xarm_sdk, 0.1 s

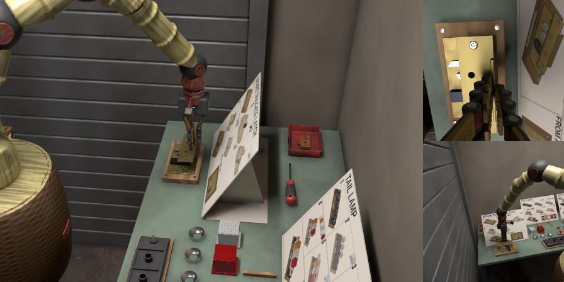R 532 349 92, 0 0 -100, 100 -7 0, 4. Base. Camera 647 -972 1078, -4 80 -59, 100 5 0
arm.set_servo_cartesian([531.8, 348.9, 92.2, -180.0, 0.3, 86.2])
arm.set_gripper_position(23)
base.move(0.0, 0.0, 0.0)

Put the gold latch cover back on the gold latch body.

arm.set_servo_cartesian([532.1, 347.6, 85.3, -180.0, -0.1, 86.2])
arm.set_gripper_position(0)
